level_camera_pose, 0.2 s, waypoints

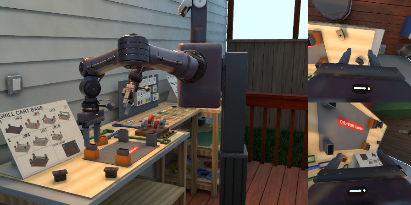R -157 342 1745, -23 73 -65, 1 -66 -75, 110. L -242 369 1207, 0 100 0, -44 0 -90, 52. Base. Camera 564, 0 18 98, 100 0 0
R461585686477573435501434425110 L439592552500600500456500410052 B500500500

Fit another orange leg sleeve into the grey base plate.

R457592670494582443525446420110 L440592552500600500455500411052
